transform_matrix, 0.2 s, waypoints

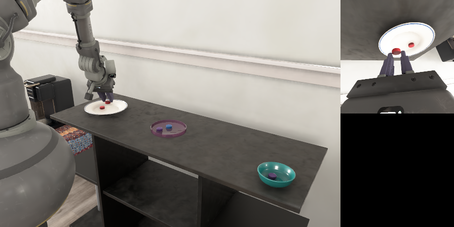R 634 42 718, 58 6 -81, -11 99 0, 22. Camera -436 -524 1137, 89 24 -38, 26 -97 -1
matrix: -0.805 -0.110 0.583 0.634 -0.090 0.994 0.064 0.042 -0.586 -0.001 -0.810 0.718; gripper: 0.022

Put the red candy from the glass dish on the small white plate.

matrix: -0.803 -0.110 0.585 0.654 -0.091 0.994 0.063 0.078 -0.589 -0.003 -0.808 0.704; gripper: 0.012
